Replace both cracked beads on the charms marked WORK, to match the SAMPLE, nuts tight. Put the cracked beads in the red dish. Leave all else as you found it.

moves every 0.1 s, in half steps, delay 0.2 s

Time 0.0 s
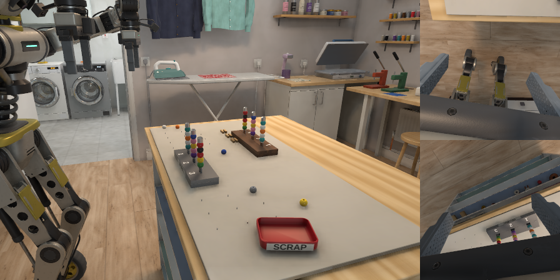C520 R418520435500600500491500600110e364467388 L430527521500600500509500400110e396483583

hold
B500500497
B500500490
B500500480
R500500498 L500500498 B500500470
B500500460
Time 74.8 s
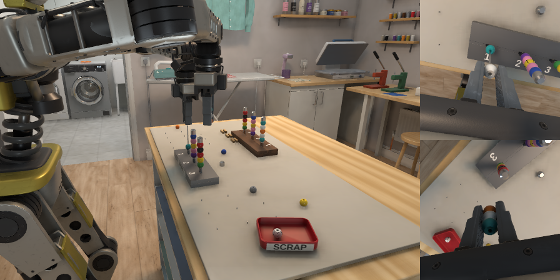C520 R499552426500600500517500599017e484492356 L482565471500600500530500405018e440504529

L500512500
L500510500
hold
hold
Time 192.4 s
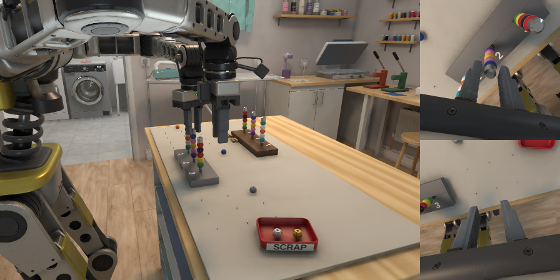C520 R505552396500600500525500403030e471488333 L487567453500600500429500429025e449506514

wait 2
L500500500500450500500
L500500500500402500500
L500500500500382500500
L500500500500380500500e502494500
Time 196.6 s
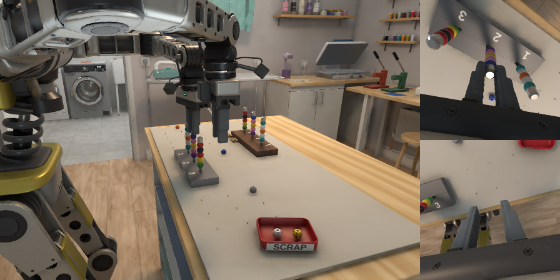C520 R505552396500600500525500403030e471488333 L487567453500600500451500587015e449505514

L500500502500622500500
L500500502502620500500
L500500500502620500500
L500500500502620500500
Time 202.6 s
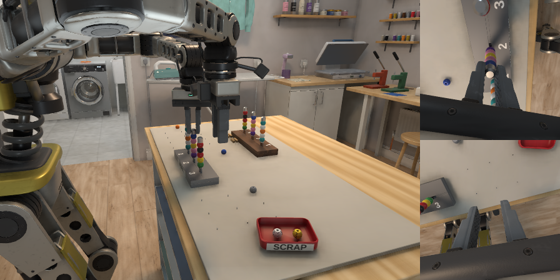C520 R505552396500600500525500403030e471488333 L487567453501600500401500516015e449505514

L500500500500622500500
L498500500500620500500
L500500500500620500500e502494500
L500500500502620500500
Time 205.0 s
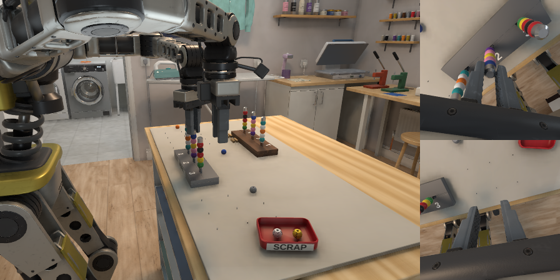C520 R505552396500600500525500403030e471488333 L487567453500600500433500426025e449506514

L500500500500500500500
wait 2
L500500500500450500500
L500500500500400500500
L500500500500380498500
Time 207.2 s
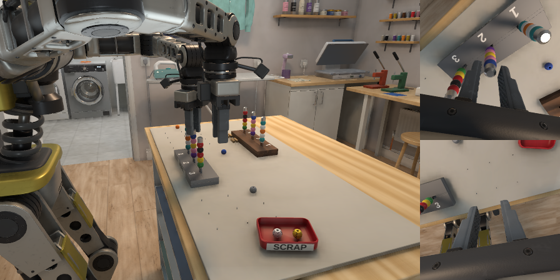C520 R505552396500600500525500403030e471488333 L487567453500600500544499590025e449505514

L500500500500378500500
L500500500500380500500
L500500500500380500500e500496502
L500500500500380500500
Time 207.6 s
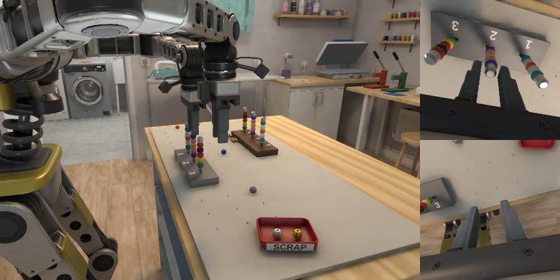C520 R505552396500600500525500403030e471488333 L488567453500600500458500591025e449505514

L500500500500378500500
L500500500500378500500
L500500500500388500475
L498500500500430500500
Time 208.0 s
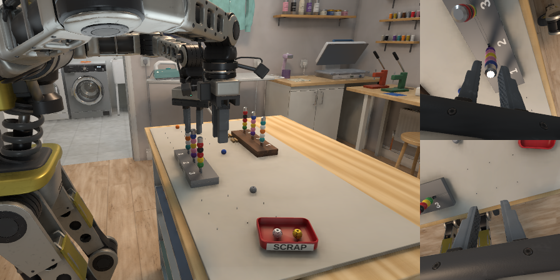C520 R505552396500600500525500403030e471488333 L488567453500600500403500524025e449505514

L498500500500474500500
hold
L500500500
hold
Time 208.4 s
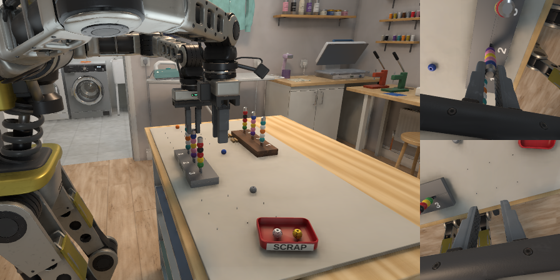C520 R505552396500600500525500403030e471488333 L487567453500600500404500471015e449505514

hold
L500500500500548500500
L500500500500598500500
L500500500500620500500
L500500500502620500500
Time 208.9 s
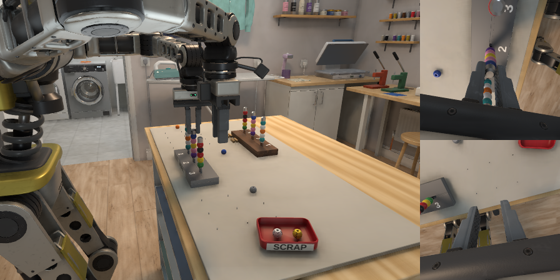C520 R505552396500600500525500403030e471488333 L488567453500600500400500495015e449505514

L500500500502620500500
L500500500502620500500
L500500502500622502500
L500500502500622502500
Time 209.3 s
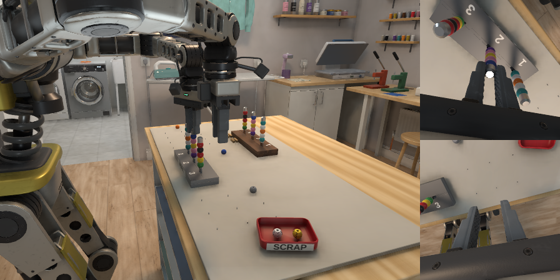C520 R505552396500600500525500403030e471488333 L487567453500600500433500574015e449505514

L500500500500620500500
L500500500502620500500
L500500502502622500500
L500500502500622500500
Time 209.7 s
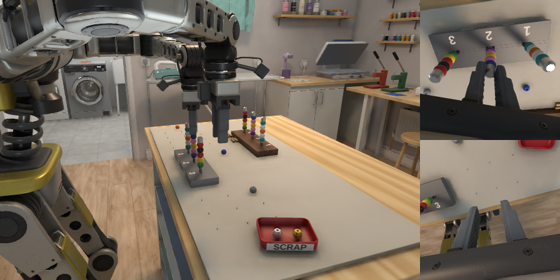C520 R505552396500600500525500403030e471488333 L487567453500600500515500599015e449506514

L500500502500620500500
L500500500500620500500
L502500500500620500500
L502500500500622500500e503494497
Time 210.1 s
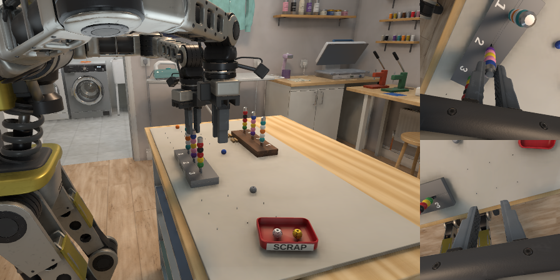C520 R505552396500600500525500403030e471488333 L487567453500600500586500550015e449506514

L500500500500622500500
L500500500500622498500
L500500500500622498500
L500500500500622500500
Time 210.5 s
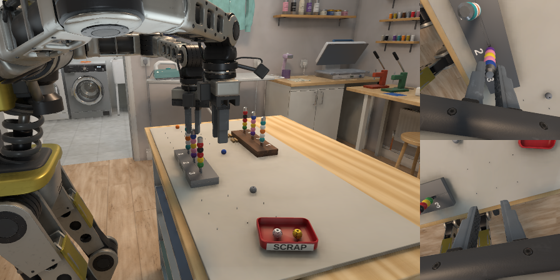C520 R505552396500600500525500403030e471488333 L487567453500600500593500465015e449505514

L500500500500622502500
L500500500500622502500
L500500500500622500500
L500500500500622500500
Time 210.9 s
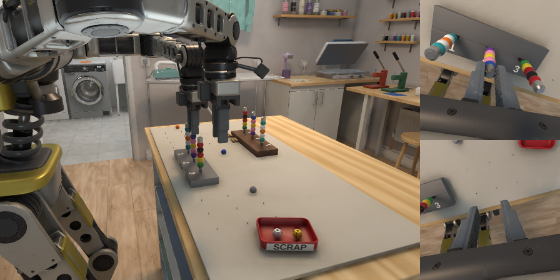C520 R505552396500600500525500403030e471488333 L487567453500600500531500405016e449506514

L500500500500622500500
L500500500500616500500
L500500500500574500500
L500500500500528500500
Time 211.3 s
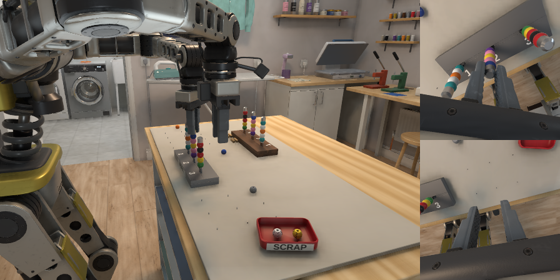C520 R505552396500600500525500403030e471488333 L487567453500600500447500415016e449506514

hold
hold
hold
L500500500502500500515
hold
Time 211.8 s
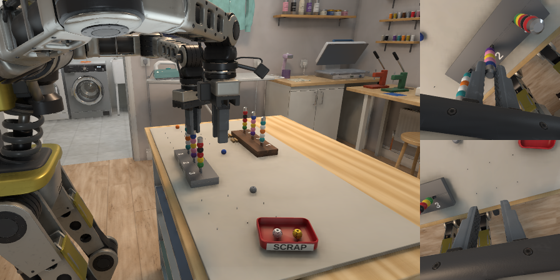C520 R505552396500600500525500403030e471488333 L487567453500600500429500429015e449506514

hold
hold
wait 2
L500478500500500500530
L499456502
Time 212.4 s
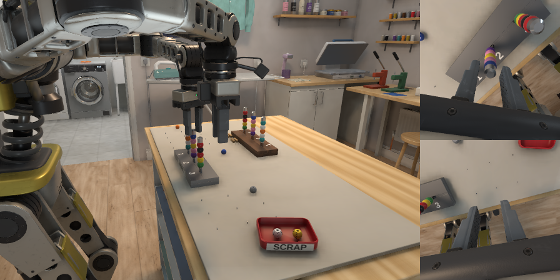C520 R505552396500600500525500403030e471488333 L487567453500600501429501429030e449506514

L491444513498488500500
L482448527500476500500
L469460549500470500500
L457474568500466500500e457478568
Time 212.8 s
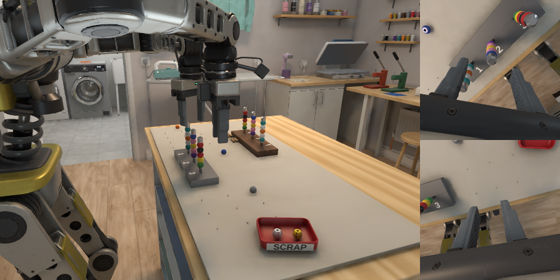C520 R505552396500600500525500403030e471488333 L486558455500600500434500425060e448502515

L449482578500466502500
L448484581500466502500
L447484579500466500500
L450484580500466500500
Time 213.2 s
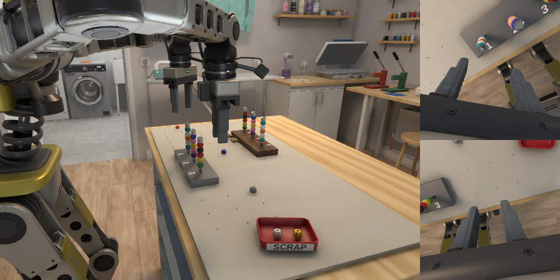C520 R505552396500600500525500403030e471489333 L477552469500600500454501411060e440498528

L450484580500466502500
L449484578500466502500
L450484574500468502500
L455484569500470500500e424496542
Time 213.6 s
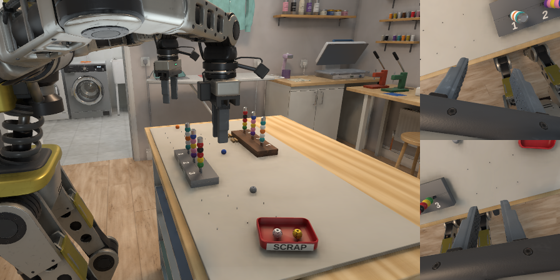C520 R505552396500600500525500403030e471489333 L466549486500600500478500402060e425497543

L466488554500476500500e437492530
L478494536500484502500e459498518
L490498517500492502500
L497498505
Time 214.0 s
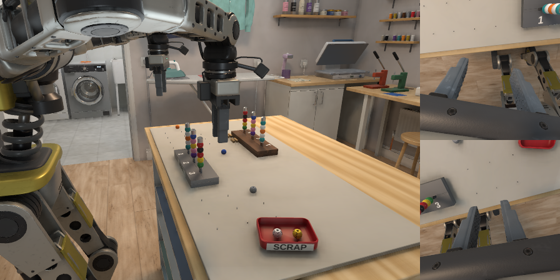C520 R505552396500600500525500403030e471488333 L457546500501600500498500400060e409496552

hold
L500500500
hold
hold
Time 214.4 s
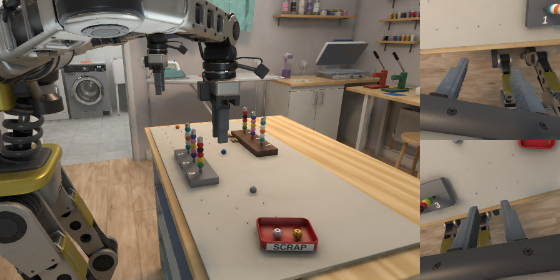C520 R505552396500600500525500403030e471488333 L456546501500600500500500400060e407496553

hold
hold
hold
hold
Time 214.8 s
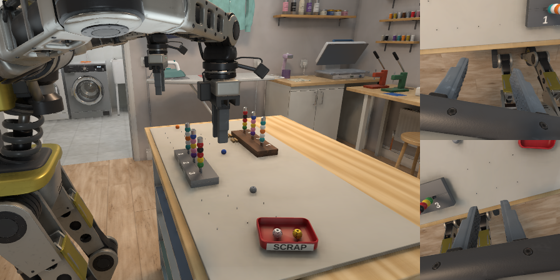C520 R505552396500600500525500403030e471488333 L456546501500600500500500400060e407496553

hold
hold
hold
hold
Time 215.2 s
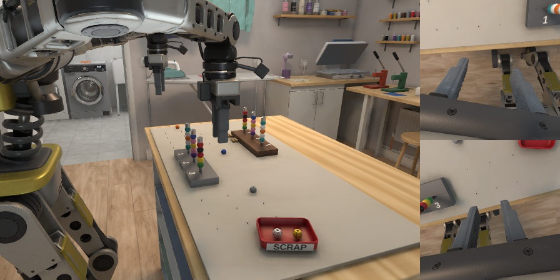C520 R505552396500600500525500403030e471488333 L456546501500600500500500400060e407496553

done
